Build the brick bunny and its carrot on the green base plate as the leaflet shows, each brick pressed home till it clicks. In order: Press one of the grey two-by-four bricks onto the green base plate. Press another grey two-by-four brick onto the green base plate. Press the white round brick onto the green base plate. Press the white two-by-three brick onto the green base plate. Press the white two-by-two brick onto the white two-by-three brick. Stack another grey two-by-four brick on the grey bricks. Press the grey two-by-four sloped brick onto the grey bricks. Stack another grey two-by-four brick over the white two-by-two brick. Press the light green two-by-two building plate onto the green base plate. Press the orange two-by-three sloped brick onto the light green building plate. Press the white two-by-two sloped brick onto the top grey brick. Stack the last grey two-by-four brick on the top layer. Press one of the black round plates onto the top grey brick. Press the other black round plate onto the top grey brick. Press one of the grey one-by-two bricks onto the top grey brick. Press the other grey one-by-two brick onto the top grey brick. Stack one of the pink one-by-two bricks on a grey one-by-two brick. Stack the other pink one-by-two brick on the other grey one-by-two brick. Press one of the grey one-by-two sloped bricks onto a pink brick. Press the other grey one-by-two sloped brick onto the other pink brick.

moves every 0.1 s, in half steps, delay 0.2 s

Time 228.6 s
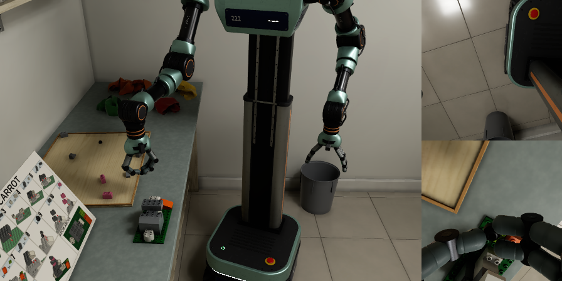C529 R436694542502600501586498550005t500487630i512509631m488509631e467624613 L612725600500600500408500539126t500575645i512426647m488426647e635610650

hold
B502500505
B507498519
B514497536
L499500498 B518497547
B519497549
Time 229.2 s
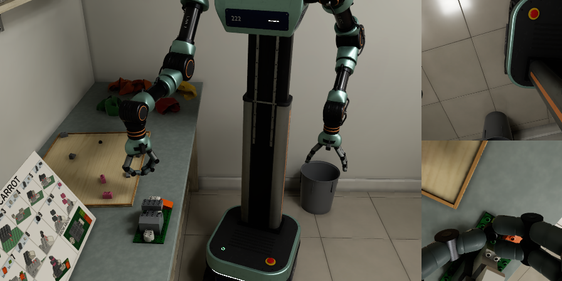C529 R439694536502600501584498554005t500487630i512509631m488509631e467624606 L613725601500600500406500535126t500575645i512426647m488426647e633610653

B516497541
B510498525
hold
hold
hold
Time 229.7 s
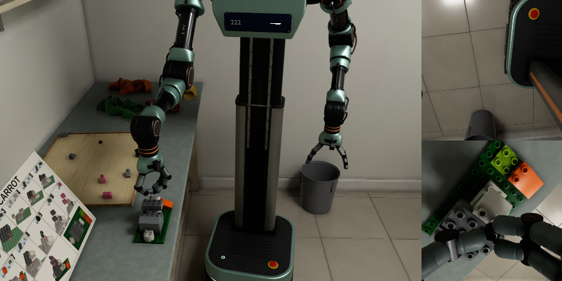C529 R450695514502600502576497565005t500487630i512509631m488509631e469624590 L614725602500600501402500522126t500575645i512426647m488426647e628610657

hold
hold
hold
hold
hold
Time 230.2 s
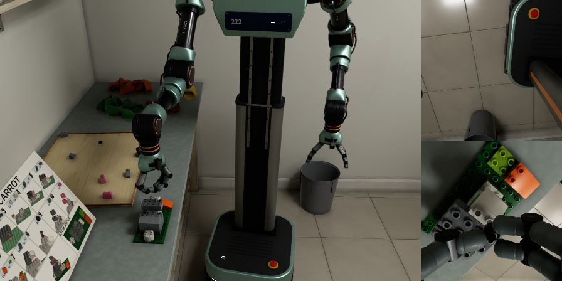C529 R450694515502600501576498565005t500487630i512509631m488509631e469624591 L614725603500600500402500522126t500575645i512426647m488426647e628610657

hold
R501504504497500503500
R503512501494500506500
R502514499494500506500
R500514500
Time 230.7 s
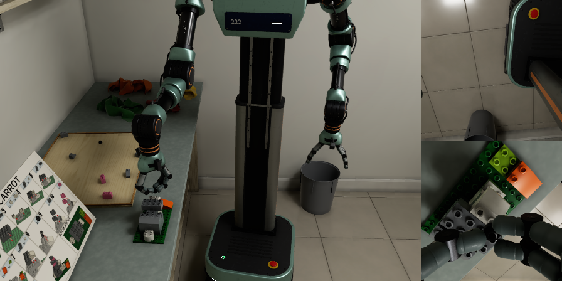C529 R450694515501600500576499565005t500487630i512509631m488509631e469624591 L614725603500600500402500522126t500575645i512426647m488426647e628610657

R501514502
R501512502
hold
hold
hold
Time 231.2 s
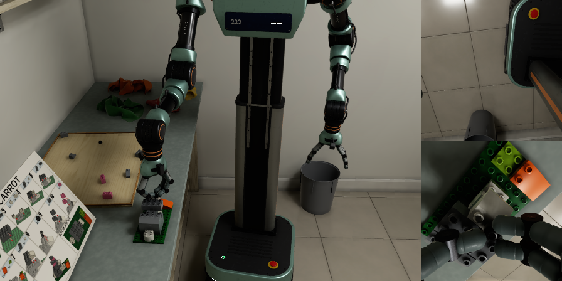C529 R450699515498600498576503565005t500487630i512509631m488509631e470625592 L614725603500600500402500522126t500575645i512426647m488426647e628610657

R499506503
R499512503
R499514504
R499512504
R499512504
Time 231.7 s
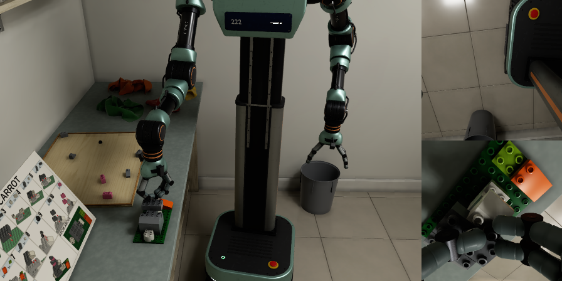C529 R450700515498600498576503565005t500487630i512509631m488509631e470625591 L614725603500600500402500522126t500575645i512426647m488426647e628610657

hold
R499508503
R499504503
R499500503
R499496503
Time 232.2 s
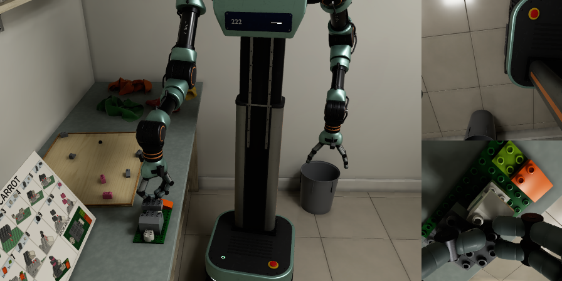C529 R450700515498600497576503565006t500486630i512509630m488509630e470625591 L614725603500600500402500522126t500575645i512426647m488426647e628610657

hold
R501496502
hold
R501496502
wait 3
R499496503
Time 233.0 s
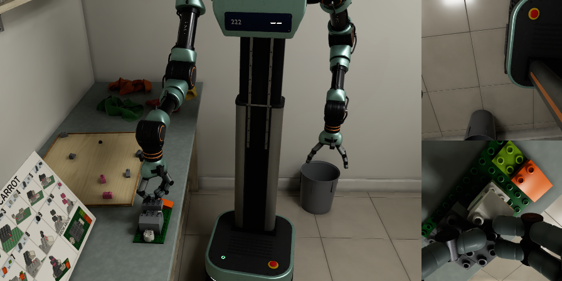C529 R450700515498600498576503565005t500487630i512509631m488509631e470625592 L614725603500600500402500522126t500575645i512426647m488426647e628610657

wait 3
Rt500503498i500498499m500498499
R501496502t500500498i500502499m500502499
Rt500497500i500506500m500506500
Rt500496500i500507500m500507500
Rt500496500m500506500
Rt500498500m500503500
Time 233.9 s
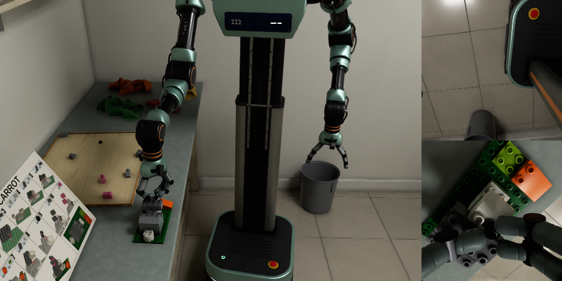C529 R450699515498600498576503565012t500485630i512513631m488513631e470625592 L614725603500600500402500522126t500575645i512426647m488426647e628610657

hold
hold
R501490502
R501472502
R501470502
R499482503
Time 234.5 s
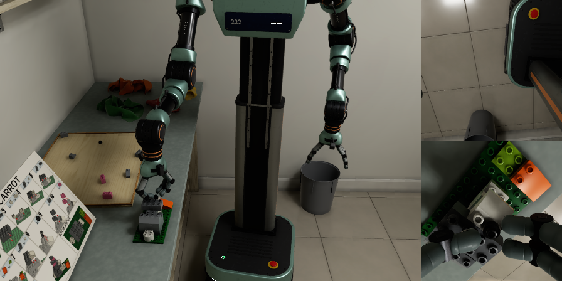C529 R450698515498600498576503565017t500483630i512516631m488516631e470625592 L614725603500600500402500522126t500575645i512426647m488426647e628610657

hold
hold
hold
R501498502
R497498505t500497500i500504500m500504500
R486500526500506500500t500493500i500508500m500507500
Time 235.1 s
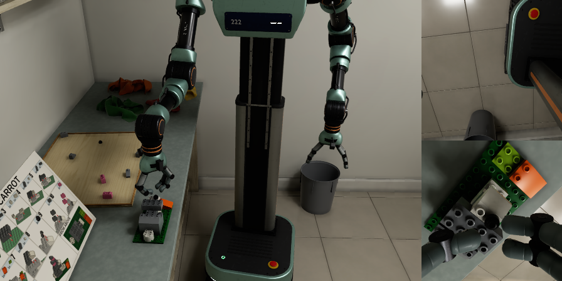C529 R450695515498600498576503565017t500483630i512516631m488516631e470625593 L614725603500600500402500522126t500575645i512426647m488426647e628610657

R470504550500514500500i500507500m500507500
R452508577500522500500
R440508596499526498500
R433510607499528498500
R433510607499528498500
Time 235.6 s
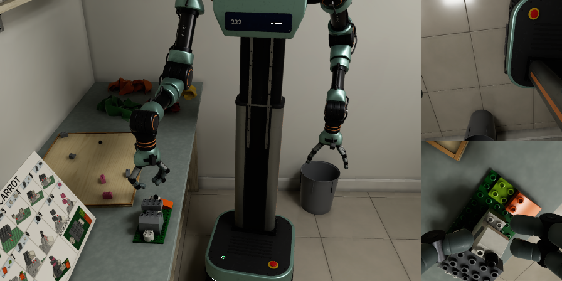C529 R441696531498600498585503553031t500476630i512523631m488523631e463630608 L614725603500600500402500522126t500575645i512426647m488426647e628610657

R433510607499528498500
R433508603501528497500
R433508603501528497500
R434510605500530500500
R434510605500530500500
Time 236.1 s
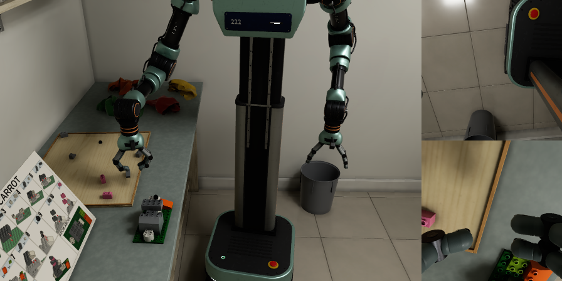C529 R425699557499600498595501531031t500475630i512523631m488524631e449629631 L614725603500600500402500522126t500575645i512426647m488426647e628610657

R435510607501528497500
R435508607501528497500
R434508605499528498500
R434510605499528498500
R434510605502528499500
